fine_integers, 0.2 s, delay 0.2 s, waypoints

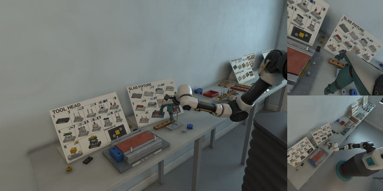R 450 -453 143, 14 0 -99, 40 -91 5, 96, tips 15 -12 123, 24 106 124, 6 106 125, -10 40 66, -21 39 60. Base. Camera 650 543 664, -6 -94 -35, -100 8 -4
45000,-45256,14349,30418,6494,2084,9600,1523,-1201,12290,2414,10589,12426,638,10595,12545,-983,4013,6584,-2135,3859,5985,0,0,0

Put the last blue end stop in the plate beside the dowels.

44988,-45176,14379,30414,6496,2098,9600,1528,-1181,12324,2409,10586,12434,634,10612,12542,-990,4051,6577,-2112,3862,5998,-3574,-5801,-282
